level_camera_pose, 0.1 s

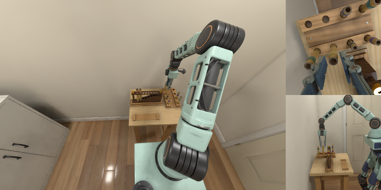R 225 611 592, 1 100 1, 4 1 -100, 32. Base. Camera 761, 0 78 62, 100 0 0
R556653398501600501504501400032 B500500500

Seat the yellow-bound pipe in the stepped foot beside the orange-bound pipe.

R556653398501600501504501400010
